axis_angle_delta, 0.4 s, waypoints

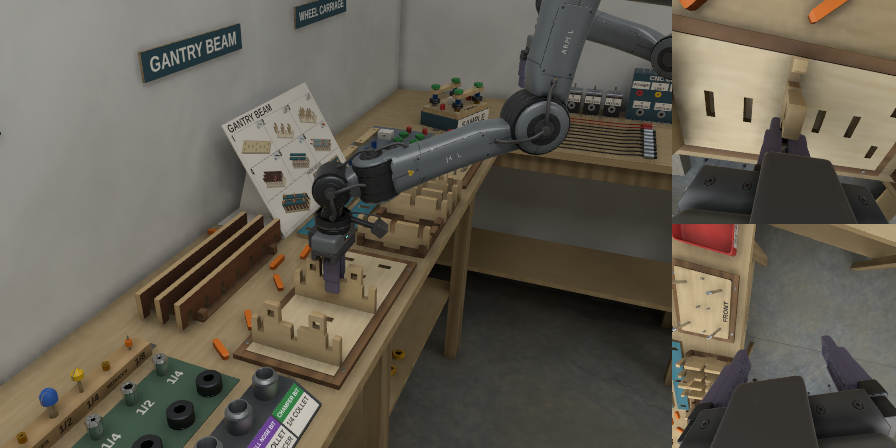R 534 -196 1125, 0 0 -100, -43 -90 0, 94. L 195 601 906, 0 -1 -100, 63 -77 0, 11. Base. Camera -703 1037 1551, 80 -39 -46, -44 -90 -1

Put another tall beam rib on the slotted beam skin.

right position: 0.0 0.0 0.0
left position: 0.0 0.0 0.0; rotation: 0.44 0.90 0.00 0.5; gripper: 3.2
base: 0.0 0.0 0.0
